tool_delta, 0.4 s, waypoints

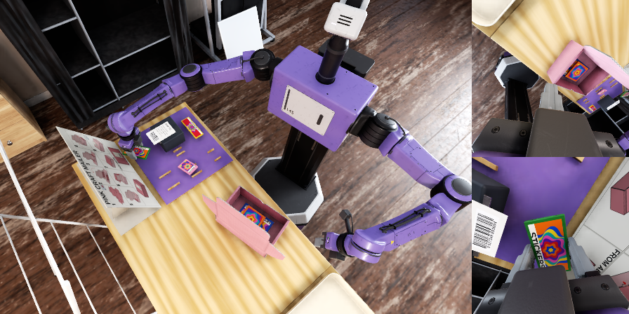R -420 1120 669, 0 100 0, -23 0 -97, 59. L 296 988 236, -34 90 25, -91 -39 15, 0. Base. Camera 2000, 2 87 50, 100 -2 0

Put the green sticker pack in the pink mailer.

R509496463500500500492 L500500501501501500500 B500500500
